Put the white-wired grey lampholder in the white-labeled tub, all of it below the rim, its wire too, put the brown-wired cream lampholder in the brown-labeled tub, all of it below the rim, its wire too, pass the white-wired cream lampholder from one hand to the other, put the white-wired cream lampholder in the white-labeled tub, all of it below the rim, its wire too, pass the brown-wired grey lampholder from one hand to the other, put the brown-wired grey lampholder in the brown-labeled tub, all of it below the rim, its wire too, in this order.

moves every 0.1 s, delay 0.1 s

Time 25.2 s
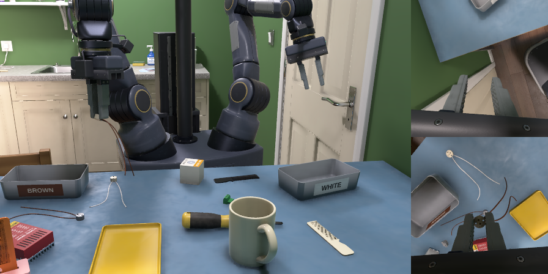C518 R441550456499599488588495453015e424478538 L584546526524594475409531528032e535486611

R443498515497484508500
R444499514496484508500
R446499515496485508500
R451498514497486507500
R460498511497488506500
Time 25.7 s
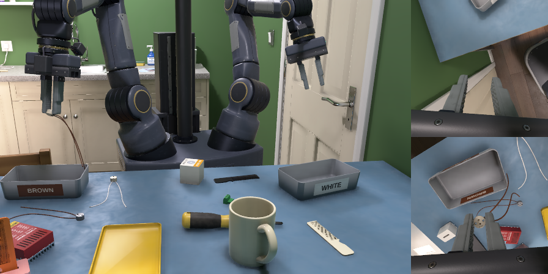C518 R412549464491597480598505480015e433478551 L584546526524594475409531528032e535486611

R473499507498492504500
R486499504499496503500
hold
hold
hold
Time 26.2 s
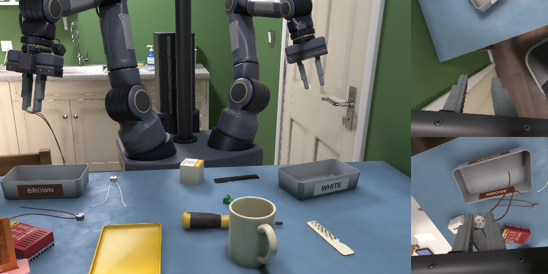C518 R404549466488597477599509487015e434478553 L583546526524594475409531528032e535486611

R500500500
hold
R501500499
R501501499
hold
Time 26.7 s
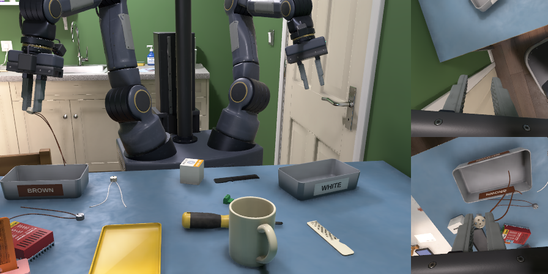C518 R405549466488597477599509487015e433478553 L583546526524594475409531528032e535486611

hold
hold
R501511502e503499498
R500524504
R498536505
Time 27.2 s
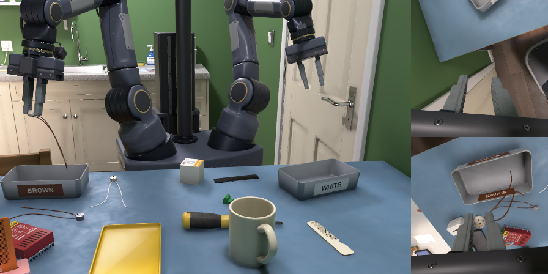C518 R405556467488597477599509487015e434478552 L584546526524594475409531528032e535486611

R495543503
R490545497
R486545492
R486545491
R490543493
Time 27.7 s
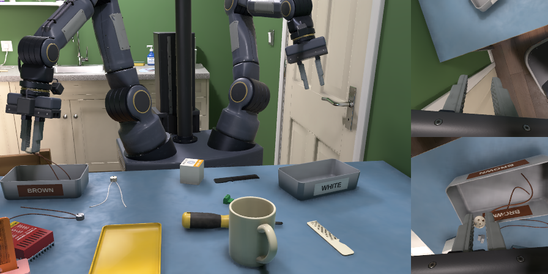C518 R399580464488597477599509487015e426478540 L583546526524594475409531528032e535486611

R495539497
R499532499
R500524500
R500518500
R500509501
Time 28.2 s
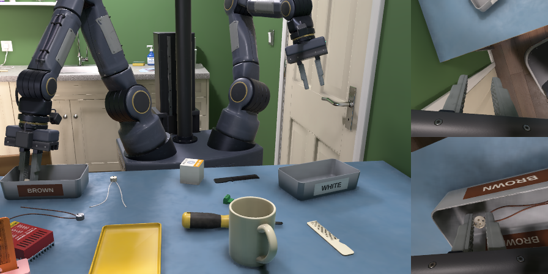C518 R398595463488597477599509487015e419481529 L583546526524594475409531528032e535486611

hold
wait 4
R501499500500500500513
hold
hold
hold
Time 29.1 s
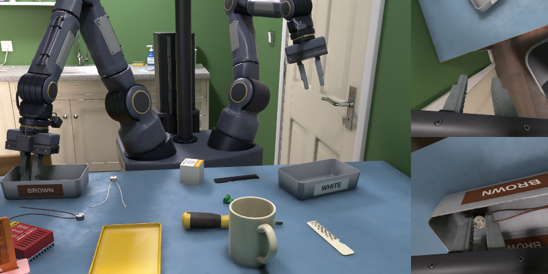C518 R398595464488597477599509487021e418481528 L583546526524594475409531528032e535486611

hold
hold
R500493501
R501482503
R502467504
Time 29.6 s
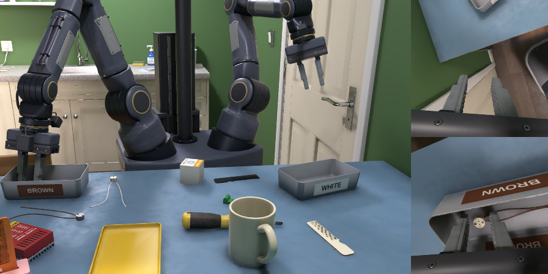C518 R398591464488597477599509487028e420480531 L583546526524594475409531528032e535486611

R503455505
R512457508500496499504
R528472513500490498500
R541492517501485497500
R548506518500482497500e510501522
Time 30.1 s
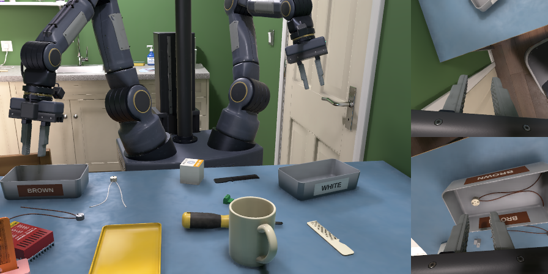C518 R406575468492597476600508496032e430478548 L583546526524594475409531528032e535486611

R551514519500480497500e507502518
R551516519500480497500
R550515519500481497500
R547513518500482497500
R540512516500485497500
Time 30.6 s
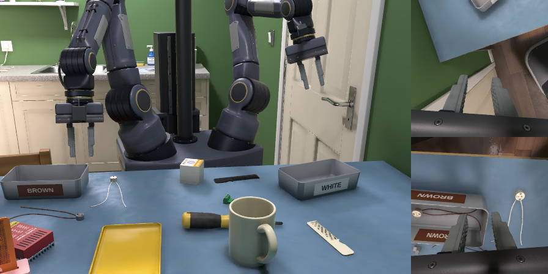C518 R435583479506597475594503533032e431479556 L584546526524594475409531528032e535486611

R530509512501489497500
R518505506501493498500
hold
R502500501
hold
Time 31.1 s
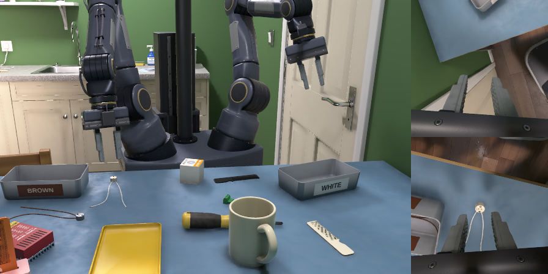C518 R444585482511597477590500544032e429479556 L584546526524594475409531528032e535486611

R500500500
R500505498500500500496
R502513496
R503519494
R503520494
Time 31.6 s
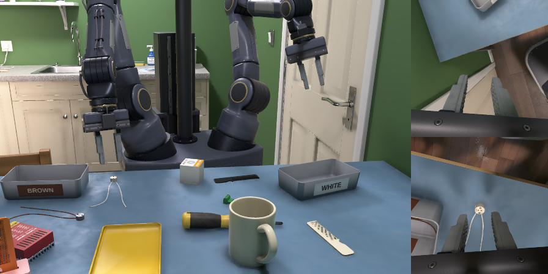C518 R444589481511597477590500544032e427479549 L584546526524594475409531528032e535486611

R502519495
R502515496499500500500
R502510498
R501504499
hold
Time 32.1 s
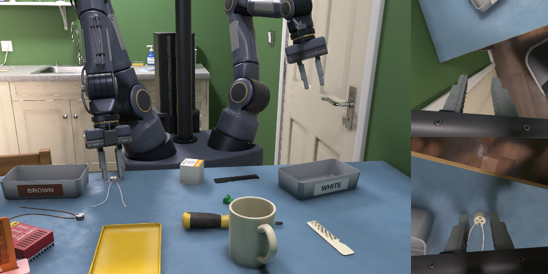C518 R445597479511597477590500544028e423479538 L583546526524594475409531528032e535486611

hold
R500500501500500500472
hold
hold
hold
hold
